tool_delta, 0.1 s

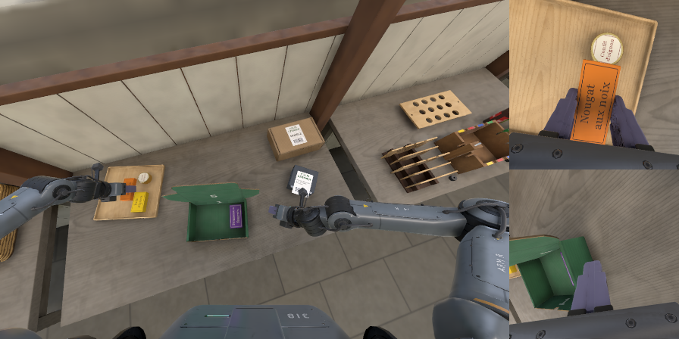R 72 701 96, -49 83 27, 84 54 -11, 0. L -565 734 190, -2 96 26, 100 0 7, 44. Base. Head 0 69. Camera 841, 0 93 36, 100 0 0

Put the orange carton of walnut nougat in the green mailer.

R500500500 L466552486500500500495 B500500500
